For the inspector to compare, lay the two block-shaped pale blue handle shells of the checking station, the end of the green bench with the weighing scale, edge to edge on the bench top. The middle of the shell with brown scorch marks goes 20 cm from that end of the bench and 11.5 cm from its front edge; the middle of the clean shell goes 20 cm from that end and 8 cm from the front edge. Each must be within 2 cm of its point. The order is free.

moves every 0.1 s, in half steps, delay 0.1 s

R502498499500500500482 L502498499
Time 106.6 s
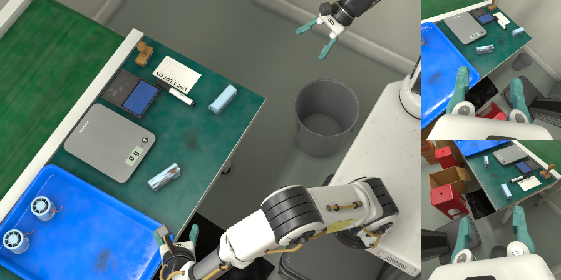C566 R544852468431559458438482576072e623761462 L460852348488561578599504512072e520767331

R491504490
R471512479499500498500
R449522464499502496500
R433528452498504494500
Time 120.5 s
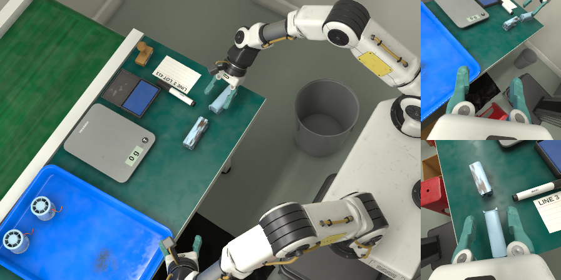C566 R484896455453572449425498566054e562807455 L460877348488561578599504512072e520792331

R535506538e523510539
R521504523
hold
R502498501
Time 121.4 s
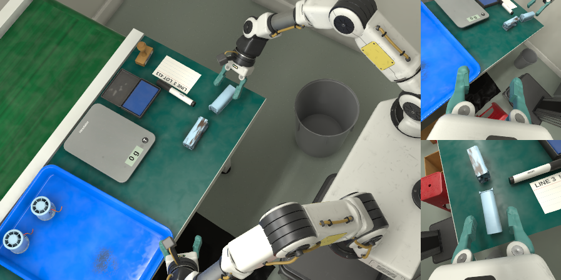C566 R489899461455572448424500565054e566809463 L460877348488561578599504512072e521792331

R490538486500500500469
R495520491
R499508496
hold
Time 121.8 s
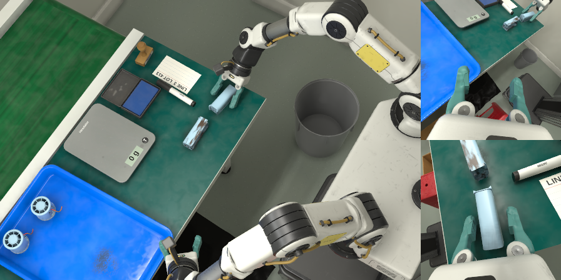C566 R487907458455572447424500565053e563815463 L460877348488561578599504512072e521792331

hold
hold
hold
R500504500500500500494
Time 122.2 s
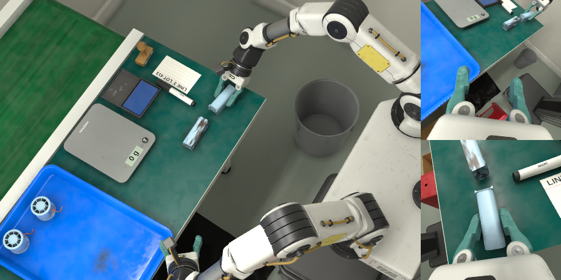C566 R487907458455572447424500565028e563815463 L460877348488561578599504512072e520792331

hold
hold
R498480494500500500490
R496458485
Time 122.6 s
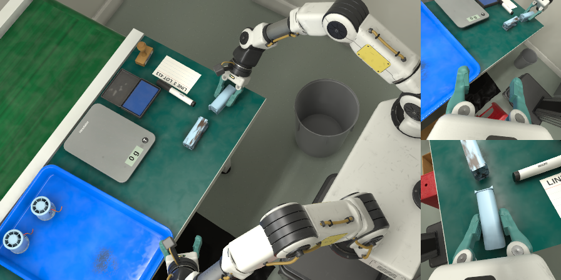C566 R487907458455572447424500565028e563815463 L460877348488561578599504512072e520792331

R490440457500496500500
R488444431498492501500
R482466410498490501500
R478492402500488500500
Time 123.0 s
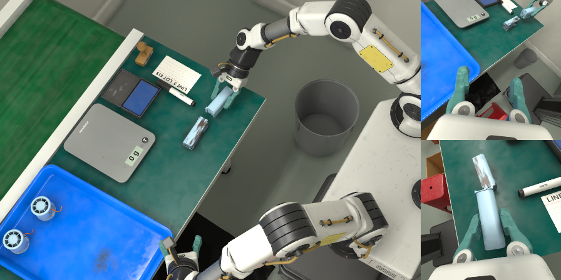C566 R485898450456572446423500563027e564808459 L460877348488561578599504512072e521792331

R478506402500488500500
R480508412500490500500
R485506429500492500500
R490504447501494502500
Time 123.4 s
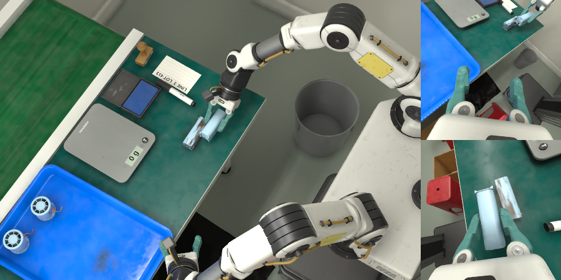C566 R480898432461572443418500557027e559808452 L460877348488561578599504512072e521792331

R496502470
hold
hold
hold
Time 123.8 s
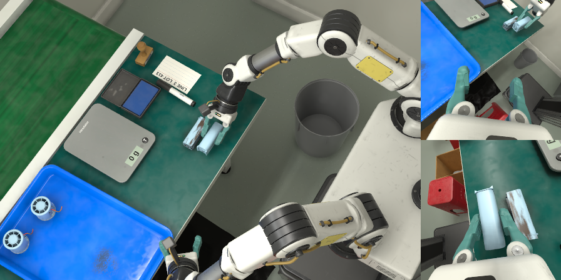C566 R478899424462572442416500555027e557809450 L460877348488561578599504512072e521792331

hold
R499516502
R497534505
R497540505
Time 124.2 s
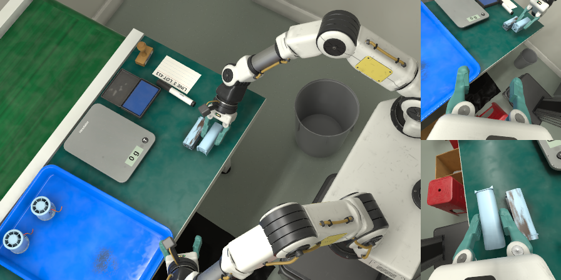C566 R478901424462572442416500555027e557810450 L460877348488561578599504512072e521792331

R501532502500500500500
R502520499
R504512499500500500510
hold
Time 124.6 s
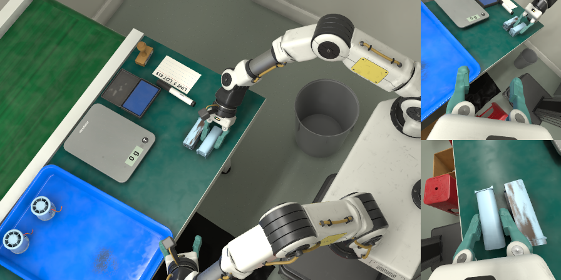C566 R478907425462572442416500555027e555815451 L460877348488561578599504512072e521792331

hold
hold
hold
hold
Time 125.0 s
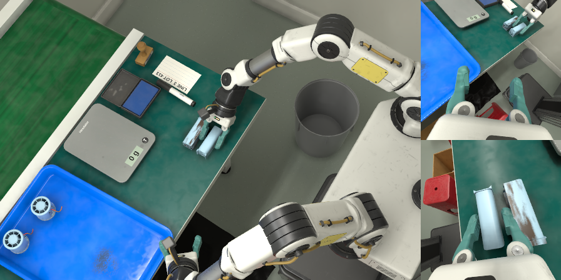C566 R477907425462572442416500555037e555816451 L460877348488561578599504512072e520792331

hold
hold
hold
hold
R502494499503498505500
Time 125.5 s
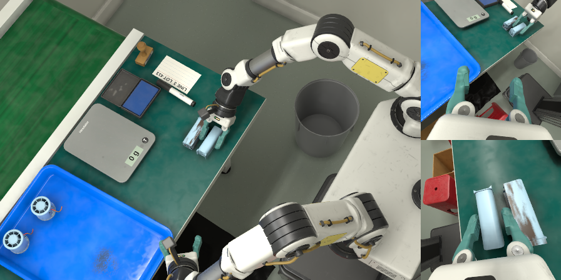C566 R477907425462572442416500555037e555816451 L460877348488561578599504512072e521792331

R498486501509498512500
R496474501513500519500
R499466502515500523534
R501468502515500525500
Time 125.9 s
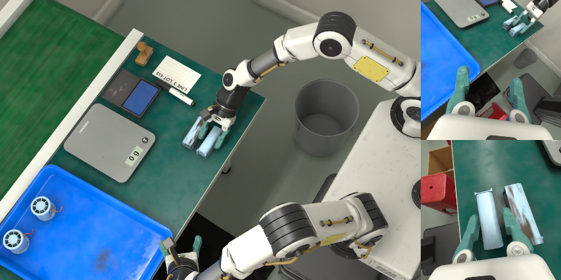C566 R477905425457572445416491554038e556813452 L460877348488561578599504512072e521792331

R499474502515500523500
R495490503513500519500
R491502505515500517500
R489510505515500517500
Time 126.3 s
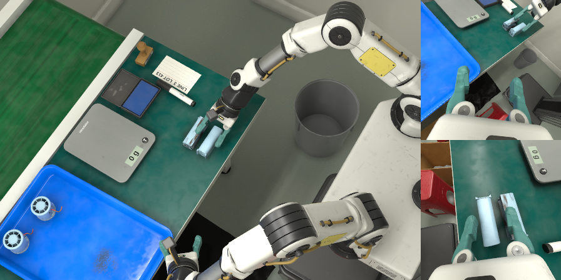C566 R476900426446570452419473552061e561810456 L460877348488561578599504512072e521792331

R488510503514500515500
R482506511509500510500
R476504517506500507500
R472502518
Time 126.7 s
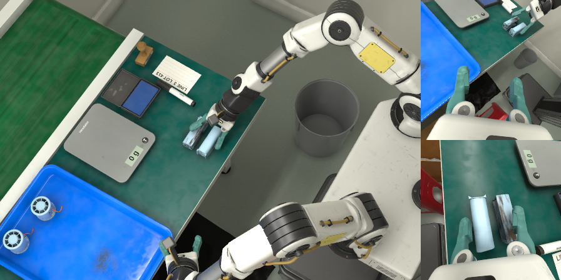C566 R473902427440568459422461549072e561813460 L460877348488561578599504512072e521792331

R477500515
R486498510
hold
hold
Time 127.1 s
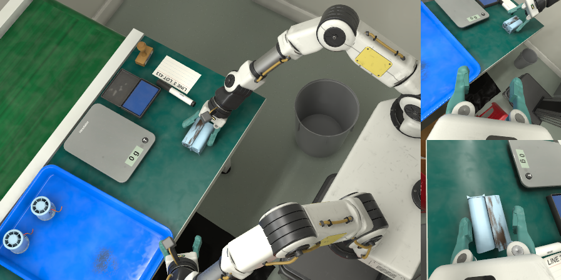C566 R468903430439568459423460549072e558815457 L460877348488561578599504512072e521792331

hold
R514480505
R527458509
R542430511
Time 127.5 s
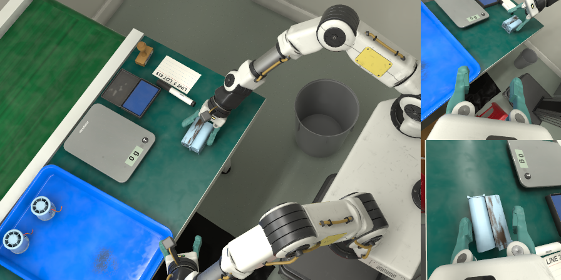C566 R468902430439568460423460549072e559814457 L460877348488561578599504512072e521792331

R553416513
R556412510
R553420506
R545434504
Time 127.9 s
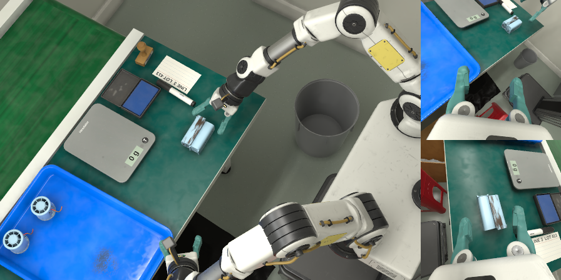C566 R477887432439568460423459549072e569800457 L460877348488561578599504512072e521792331

R534448503
R521470503
hold
hold
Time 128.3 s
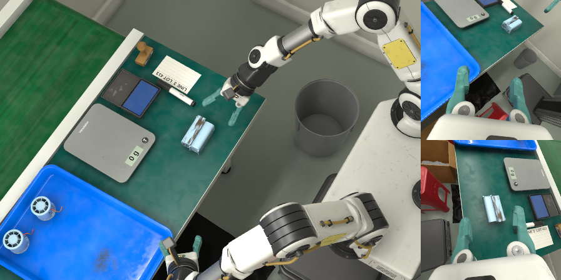C566 R484876433439568460423459549072e577791454 L460877348488561578599504512072e520792331

R502498499
hold
hold
hold
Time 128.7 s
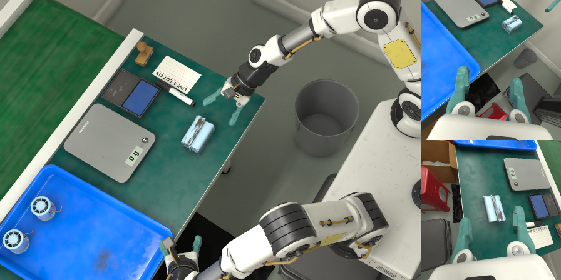C566 R484876433439568460423460549072e577791454 L460877348488561578599504512072e520792331

hold
hold
hold
hold
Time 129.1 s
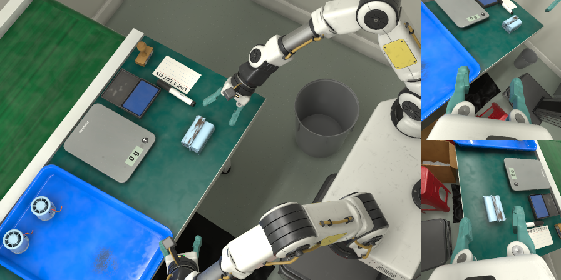C566 R484876433439568460423460549072e577791454 L460877348488561578599504512072e520792331

done
